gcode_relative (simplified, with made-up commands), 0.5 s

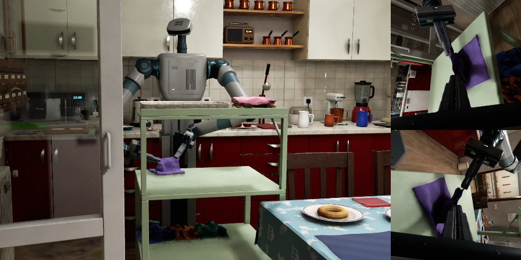R 534 -210 866, -5 94 -34, 33 34 88, 2. L 483 -105 873, 72 -52 -46, -59 -11 -80, 2. Base. Camera 2793 -467 1301, -97 20 -12, 20 98 1

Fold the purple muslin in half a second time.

T1 G91 G1 X-15.0 Y-14.4 Z2.8 A0.1 B0.1 C-5.8 S1.4
T2 G91 G1 X0.0 Y0.0 Z0.0 A0.0 B0.0 C0.0 S0.0
